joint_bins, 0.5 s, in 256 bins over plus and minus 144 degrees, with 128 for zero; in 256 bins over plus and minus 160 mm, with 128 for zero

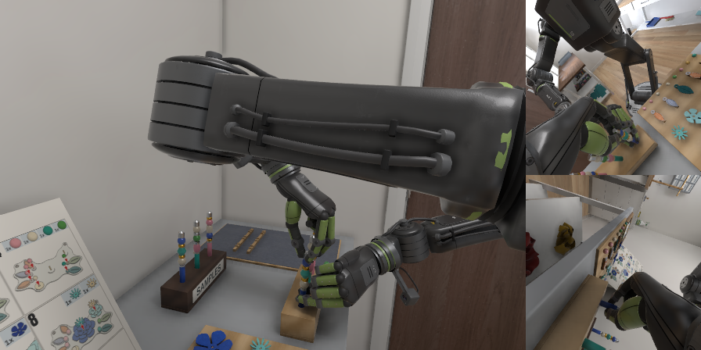R joints 70 -2 -103 67 -15 24 6, 430 278 71, 46 80 -37, -86 50 1, 0, tips 16 38 124, 17 57 126, 7 45 63, -10 43 56, -22 42 51. L joints 99 53 -107 83 132 -91 -108, 429 279 152, 0 0 -100, 69 72 0, 1, tips 15 -38 124, 24 -56 126, 6 -53 124, -10 -43 56, -22 -42 51. Torso joints 473. Base. Camera -65 479 404, 95 -22 -21, -22 -97 3

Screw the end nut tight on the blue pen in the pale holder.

128 128 128 128 128 128 128 0 128 128 128 128 128 128 128 128 128 128 128 128 128 128 128 127 126 129 126 127 124 122 0 128 128 128 128 128 128 128 128 128 128 128 128 128 128 128 128 128 128 128
